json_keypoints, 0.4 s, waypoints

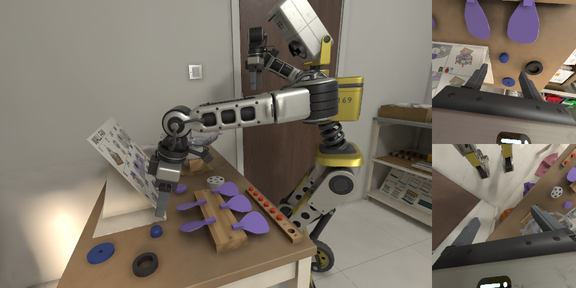R 275 48 343, 0 0 -100, 0 100 0, 110. L 373 651 100, 32 7 -95, -49 86 -10, 68. Base. Camera 54 1016 371, 39 -88 -28, -92 -39 -6
{"right": {"points": [275.1, 48.1, 462.9, 275.1, -16.7, 342.8, 275.2, 113.3, 343.0]}, "left": {"points": [335.0, 643.1, 213.5, 351.6, 689.0, 95.4, 394.8, 613.1, 104.6]}, "base": [0.0, 0.0, 0.000]}

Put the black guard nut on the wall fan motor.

{"right": {"points": [275.2, 48.3, 462.8, 275.2, -16.7, 342.7, 275.2, 113.3, 342.8]}, "left": {"points": [317.9, 731.6, 165.6, 339.5, 790.3, 54.2, 376.9, 710.8, 54.2]}}
